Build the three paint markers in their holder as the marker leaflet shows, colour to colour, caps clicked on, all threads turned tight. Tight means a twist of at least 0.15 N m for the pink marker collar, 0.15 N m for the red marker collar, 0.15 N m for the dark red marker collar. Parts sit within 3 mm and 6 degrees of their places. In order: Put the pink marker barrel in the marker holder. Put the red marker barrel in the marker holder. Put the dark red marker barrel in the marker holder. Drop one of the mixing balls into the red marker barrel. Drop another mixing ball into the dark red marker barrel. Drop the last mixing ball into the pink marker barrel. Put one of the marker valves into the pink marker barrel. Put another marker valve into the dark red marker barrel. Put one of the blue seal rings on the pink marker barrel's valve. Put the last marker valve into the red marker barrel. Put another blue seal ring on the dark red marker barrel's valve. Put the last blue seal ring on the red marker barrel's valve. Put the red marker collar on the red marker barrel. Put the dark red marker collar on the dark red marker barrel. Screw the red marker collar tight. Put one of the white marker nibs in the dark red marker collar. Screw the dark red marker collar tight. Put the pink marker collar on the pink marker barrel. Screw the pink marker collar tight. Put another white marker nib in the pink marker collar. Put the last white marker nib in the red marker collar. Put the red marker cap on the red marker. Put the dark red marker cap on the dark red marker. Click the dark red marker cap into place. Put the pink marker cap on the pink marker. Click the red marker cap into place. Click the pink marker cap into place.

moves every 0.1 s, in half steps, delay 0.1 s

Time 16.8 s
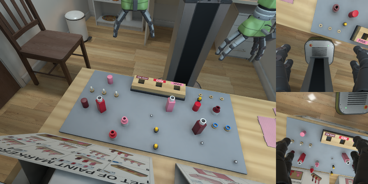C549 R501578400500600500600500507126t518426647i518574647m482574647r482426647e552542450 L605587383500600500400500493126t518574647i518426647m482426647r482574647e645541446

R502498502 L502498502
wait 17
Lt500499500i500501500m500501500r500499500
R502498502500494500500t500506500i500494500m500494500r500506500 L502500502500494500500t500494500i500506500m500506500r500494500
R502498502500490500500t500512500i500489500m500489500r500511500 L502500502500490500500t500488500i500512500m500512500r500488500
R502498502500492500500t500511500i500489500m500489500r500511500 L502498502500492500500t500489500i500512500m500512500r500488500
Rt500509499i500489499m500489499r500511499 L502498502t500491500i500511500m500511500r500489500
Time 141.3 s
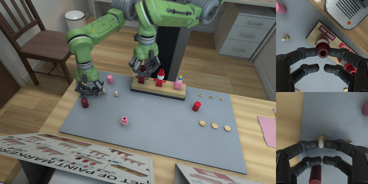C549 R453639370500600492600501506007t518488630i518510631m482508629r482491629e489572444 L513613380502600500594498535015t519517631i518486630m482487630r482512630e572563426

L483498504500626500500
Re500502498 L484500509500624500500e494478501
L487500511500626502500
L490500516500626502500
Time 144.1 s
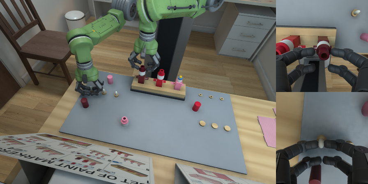C549 R454639370500600492600501506007t518488630i518510631m482508629r482491629e489573444 L512614388499600501400499508028t519523631i518479631m482479630r482520630e577552431

L492516492500374500500
L496514491498374500500
L500512490500374500500
L502510490500374500500
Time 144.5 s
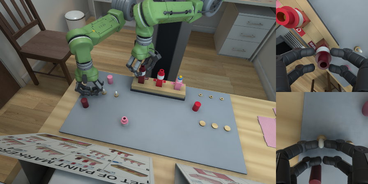C549 R453639370500600492600501506007t518488630i518510631m482508629r482491629e489573444 L510617386499600500431500428027t519522631i518479631m482478630r482522631e575557430

L508510494500374498500
L509510496500374498500
L506504499500374500500
L504498501500374500500
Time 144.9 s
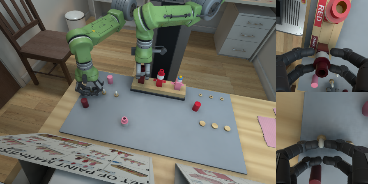C549 R453639370500600492600501506007t518488630i518510631m482508629r482491629e489573444 L511620384500600500513500401027t519522631i518479631m482478630r482522631e574560429

L504496501500374500500
L504500501500374500500
L502500502500376500500
L500494502500376500500
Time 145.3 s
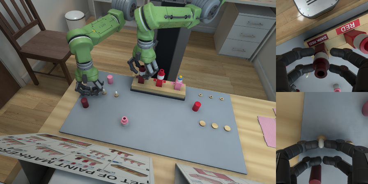C549 R454639370500600492600501506007t518488630i518510631m482508629r482491629e489573444 L512619384500600500585500448027t519522631i518479631m482478630r482522631e574563429

L502492502500374500500
L502492500500374500500
L504496501500374500500
L502498500500374500500t500496499i500503500m500503500r500497500
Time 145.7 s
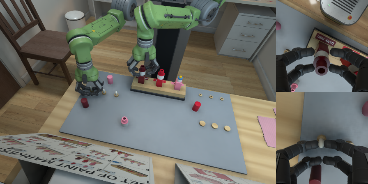C549 R453639370500600492600501506007t518488630i518510631m482508629r482491629e489573444 L512618384500600500594500534027t519522631i518479631m482478630r482522631e574566429

L502498502500374500500t500494499i500509500m500508500r500492500
L502498502500382500500i500510500m500510500r500490500
L502500502500424500500t500497500i500505500m500505500r500495500
L502500502500470500500t500498501i500504500m500505500r500495500
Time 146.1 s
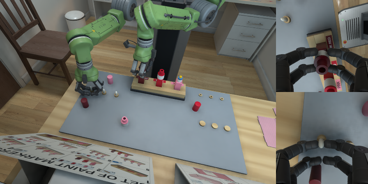C549 R453639370500600492600501506007t518488630i518510631m482508629r482491629e489573444 L512618385500600500538500593014t519516630i518486631m482486631r482514631e574568429

Lt500498500
Lt500497500
Lt500498500m500501500r500499500
L504500501500508500500t500498499i500505498m500504498r500496498
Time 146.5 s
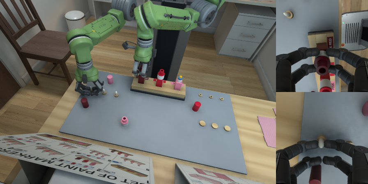C549 R453639370500600492600501506007t518488630i518510631m482508629r482491629e489573444 L511618385500600500532500595010t519514631i518488631m482489631r482512631e573568429

L504500501500548500500t500496498i500508496m500507496r500493496
L502498500500594500500t500495497i500509495m500509495r500491495
L502498502500620502500i500509495r500491495
L502498502500626502500i500509496m500507497r500491496
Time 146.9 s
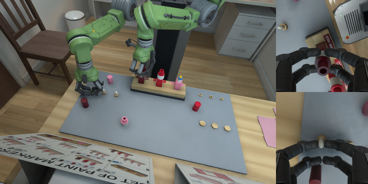C549 R453639370500600492600501506007t518488630i518510631m482508629r482491629e489573444 L511618384500600500569500572006t519512630i518490630m482491630r482511630e574568429

L502498500500628500500i500508497m500506498r500492497
L502498500500626500500t500498499i500507497m500505498r500493497
L502500502500626500500i500505497m500503498r500494497
L502500502500626500500t500499500i500504498m500502499r500495498
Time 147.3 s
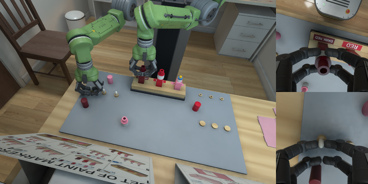C549 R453639370500600492600501506007t518488630i518510631m482508629r482491629e489573444 L511618384500600500600500491006t519512630i518490631m482491630r482511631e574566429

L502500502500626500500r500496498
L504500501500626500500i500503498m500501500
L504500501500626500500t500500499r500497499
L504500501500626500500
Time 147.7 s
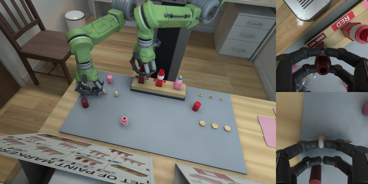C549 R453639370500600492600501506007t518488630i518510631m482508629r482491629e489573444 L511618385500600500556500417006t519512631i518490631m482491630r482511631e574564429

L502500500500626500500i500503498
L502500500500626500500m500500501
L502500502500626502500
L503500503500626502500
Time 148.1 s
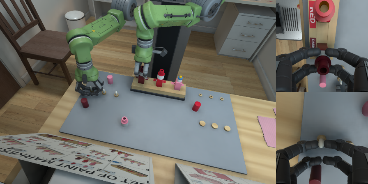C549 R453639370500600492600501506007t518488630i518510631m482508629r482491629e489573444 L511618384500600500471500404007t519512630i518490631m482491630r482510631e574561429

L504500501500626500500t499500500r500498499
L502498500500626500500
L502500500500626500500m500500499
L502498500500628502500
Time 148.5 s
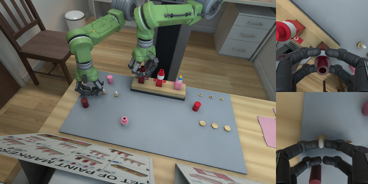C549 R453639370500600492600501506007t518488630i518510631m482508629r482491629e489573444 L512619385500600501407501463007t518513630i518490631m482491631r482510631e574559429

L502498500500626502500
L502498502500626502500i500502499
L502498502500626502500i500503498m500501499
L502500502500626500500i500502499
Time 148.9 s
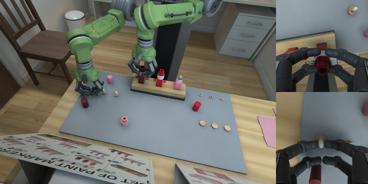C549 R454639370500600492600501506007t518488630i518510631m482508629r482491629e489573444 L512619385500600501413500549007t518513630i518490631m482490630r482510631e574556429

L502500500498626500500i500501500m500501500r500499500
L502498500500610502500t500501500i500499500m500499500r500501500
L502498500500528502500t500502500i500498500m500498500
L502498502500436500500t500503500i500498500m500497500r500502500
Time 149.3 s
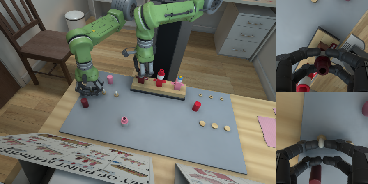C549 R453639370500600492600501506007t518488630i518510631m482508629r482491629e489573444 L512619384500600500473499596008t518513630i518489631m482490631r482511631e574554429

L502498502500384500500t500503500i500497500m500497500r500503500
L502498500500376500500t500505500i500492500m500493500r500508500
L502500500500374500500i500492499m500493500r500509499
L502500500500374500500t500502500i500495499r500506499
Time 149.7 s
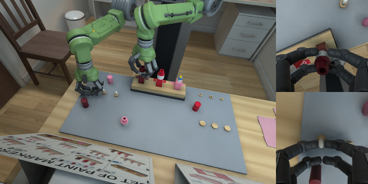C549 R453639370500600492600501506007t518488630i518510631m482508629r482491629e489573444 L512619384500600500414500551018t518518630i518484631m482485630r482516631e575556429

L502500502500374500500r500502500
L502498502500374498500
L503498503500374498500
L502498500500374500500
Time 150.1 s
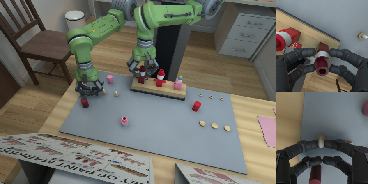C549 R454639370500600492600501506007t518488630i518510631m482508629r482491629e489573444 L511619385500600500407500464022t518519630i518481630m482481631r482520630e574559429

L502500500500374500500
L502500500500374500500
L502498502500374500500
L502500502500374500500
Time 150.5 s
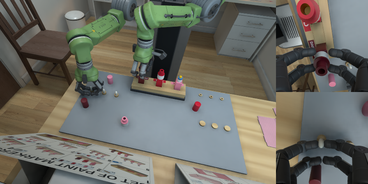C549 R453639370500600492600501506007t518488630i518510631m482508629r482491629e489573444 L512619384500600500469500405022t518519630i518481630m482481631r482519631e574562429

L502498502500376500500
L502498500500374500500
L502498500500374500500
L502500500500374500500
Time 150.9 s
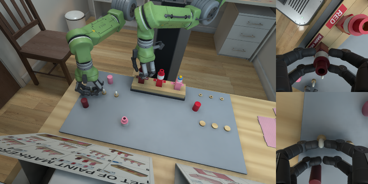C549 R453639370500600492600501506007t518488630i518510631m482508629r482491629e489573444 L511618385500600500555500416022t518519630i518481630m482481631r482519631e574565429

L502500502500374500500
L502498502500374500500
L502498502500374500500
L502498500502374500500
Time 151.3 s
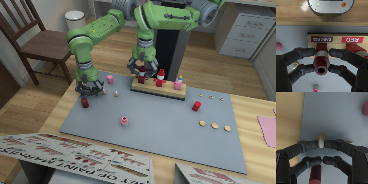C549 R453639370500600492600501506007t518488630i518510631m482508629r482491629e489573444 L512619385500600500599500490022t518519630i518481630m482481631r482519631e574567429

L502500500502374500500
L502500500500374500500t500496500i500502500m500503500r500497500
L502500502500374500500t500494500i500505500m500505500r500495500
L502498502500382500500r500495500
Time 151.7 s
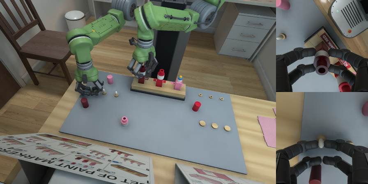C549 R453639370500600492600501506007t518488630i518510631m482508629r482491629e489573444 L512619385500600500570500571020t518517630i518482630m482482631r482518631e574569429

L502498500500424500500i500505500m500505500r500495500
L502498500t500498500i500505500m500504500r500495500
Lt500498500
L502498502500500500500t500500499i500502499m500502499r500498499
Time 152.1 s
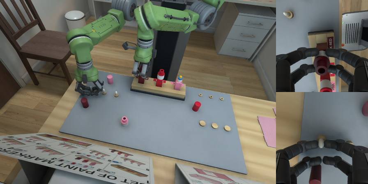C549 R453639370500600492600501506007t518488630i518510631m482508629r482491629e489573444 L511619384500600500532500595010t518513631i518487630m482487631r482512631e573570428

Lt500499498i500504497m500505497r500496497
hold
Lt500497499i500505498m500506498r500495498
Lr500495498
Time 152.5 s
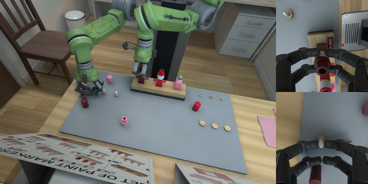C549 R453639370500600492600501506007t518488630i518510631m482508629r482491629e489573444 L511619385500600500532500595008t518513629i518489629m482490629r482511630e573570428

L504498501500508500500
L504500501500550500500m500504498
L502500500500596500500
L502500502500620502500
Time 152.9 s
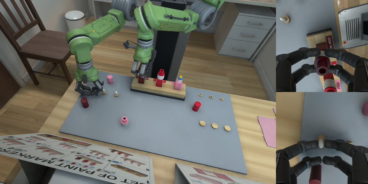C549 R453639370500600492600501506007t518488630i518510631m482508629r482491629e489573444 L512619384500600501553499585007t518512630i518489630m482490630r482511630e573570428

L502498502500624502500t500497498i500506497m500505497r500494496
L504498501500626500500r500493496
L502498500500626500500
L502500502500626500500
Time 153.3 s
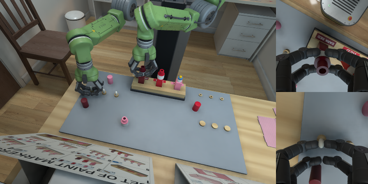C549 R453639370500600492600501506007t518488630i518510631m482508629r482491629e489573444 L512619384500600501599500514007t518512630i518489630m482490630r482511630e574569429

L502500502500626502500
L502498500500626502500
L504498501500628500500
L502498502498626500500
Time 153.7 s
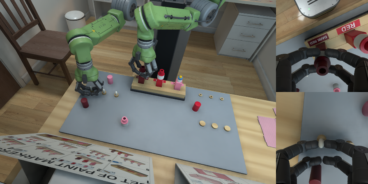C549 R453639370500600492600501506007t518488630i518510631m482508629r482491629e489573444 L511619385500600501573501432007t518512630i518489630m482490630r482511630e574567429

L502500502500626500500r500494497
L503500503500626500500
L504498501500626502500
L502498500500626502500i500505497
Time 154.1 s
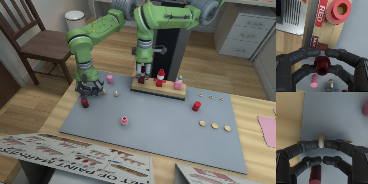C549 R453639370500600492600501506007t518488630i518510631m482508629r482491629e489573444 L511619385500600500492501400007t518512630i518489630m482490630r482511630e574565429

L502498500500626500500
L502500500498626500500
L502500502500626502500
L502498502500626502500
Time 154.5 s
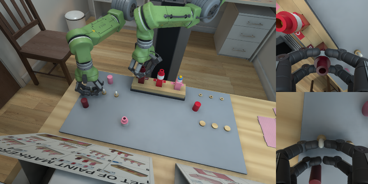C549 R453639370500600492600501506007t518488630i518510631m482508629r482491629e489573444 L511619385500600500418500443007t518512630i518489630m482490630r482511630e574563429

Re500502498 L504498501500626500500e500480500
L504498501500628500500
L502498500500626502500
L502500502500626502500
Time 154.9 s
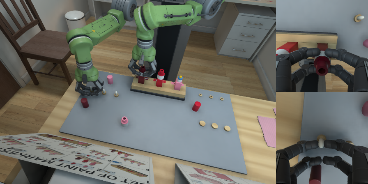C549 R453639370500600492600501506007t518488630i518510631m482508629r482491629e489573444 L512619385500600501404500529007t518512630i518489630m482490630r482511630e574559429

L502500502500626502500
L502498500500626500500t500499499i500502498m500501498r500497498
L502498500500610500500t500504501i500496500m500495500r500503500
L502498500500526500500t500507501i500492500m500491500r500507500
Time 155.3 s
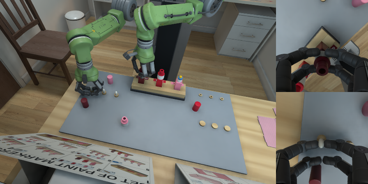C549 R454639370500600492600501506007t518488630i518510631m482508629r482491629e489573444 L512619385500600501461500592007t518512629i518489630m482490630r482511630e574557429

L502498502500436500500t500507501i500492501m500491501r500508501
L502498500500384500500
L502500502500374500500
L502500502500374500500r500501500
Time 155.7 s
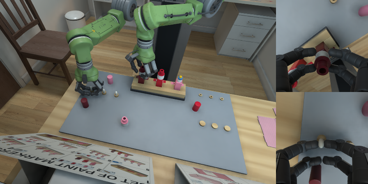C549 R454639370500600492600501506007t518488630i518510631m482508629r482491629e489573444 L511619384500600501427499568022t518519630i518481630m482481630r482518631e574557429

L502498502498374500500
L502498500498374500500
L502500500500374500500
L504500501502374500500
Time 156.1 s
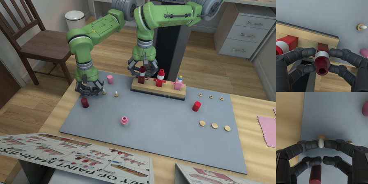C549 R453639370500600492600501506007t518488630i518510631m482508629r482491629e489573444 L511619385500600500401500486023t518519630i518481631m482481630r482519631e574560429

L502498500500374500500
L502498502500374498500
L502498502500374498500
L502498502500376500500
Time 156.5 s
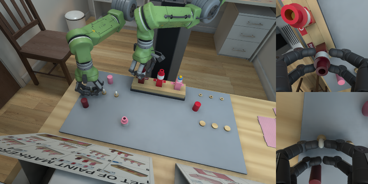C549 R454639370500600492600501506007t518488630i518510631m482508629r482491629e489573444 L511619385500600500449500414023t518519630i518481631m482481630r482519631e574563429

L502500500500374500500
L502500500500374500500
L502500500500374500500
L502498502500374500500
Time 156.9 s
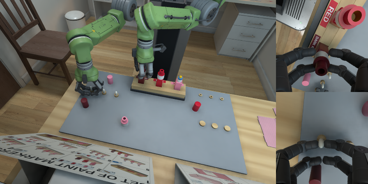C549 R453639370500600492600501506007t518488630i518510631m482508629r482491629e489573444 L512619384500600500534500406023t518519630i518481631m482481630r482519631e574566429

L502498502500374500500
L502498502500376500500
L502498500500374500500
L502500500500374500500
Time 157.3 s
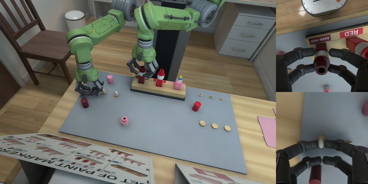C549 R453639370500600492600501506007t518488630i518510631m482508629r482491629e489573444 L511619385500600500595500468023t518519630i518481631m482481630r482519631e574568429

L502500500500374500500
L503500503502374500500
L502498502500374500500t500497500i500503500m500503500r500497500
L502498500500374500500t500494500i500505500m500505500r500495500
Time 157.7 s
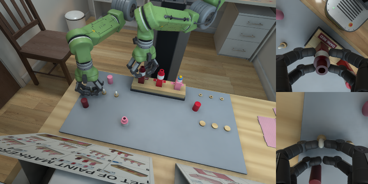C549 R453639370500600492600501506007t518488630i518510631m482508629r482491629e489573444 L512619385500600500584500554023t518519630i518481631m482481630r482519631e574570429

L502498502500382500500r500495500
L503500503500424500500i500505500m500505500r500495500
L502498500500470500500t500497500i500505500m500505500r500496500
L502498500
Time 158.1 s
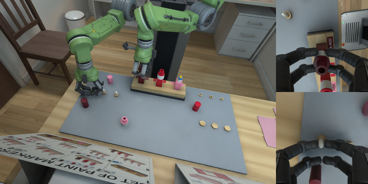C549 R453639370500600492600501506007t518488630i518510631m482508629r482491629e489573444 L512619385500600500533500595012t518514631i518486631m482486630r482513631e573571429

Lt500501499i500501499m500501499r500498499
Lt500499498i500504497m500503497r500496497
L502500502500508500500i500505497m500504497r500495497
L502500502500550500500i500504498r500496498
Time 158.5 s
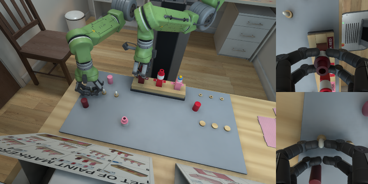C549 R453639370500600492600501506007t518488630i518510631m482508629r482491629e489573444 L512619385500600500533500595009t518513630i518488630m482489629r482511630e573571428

L502498500500594502500i500504498r500496498
L502498500500618502500t500498499
L502498500500624500500i500505498m500503499r500495498
Re500502498 L503498503500626500500t500497499i500506497m500504498r500494497e500484500
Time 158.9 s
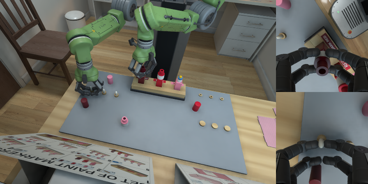C549 R453639370500600492600501506007t518488630i518510631m482508629r482491629e489573444 L511619385500600501583500556008t518513629i518489630m482490629r482511629e574570429

L502498500500624500500m500505498
L502500500500624502500t500495498i500508496m500506498r500492497
L502500500500626502500
L503500503500626500500
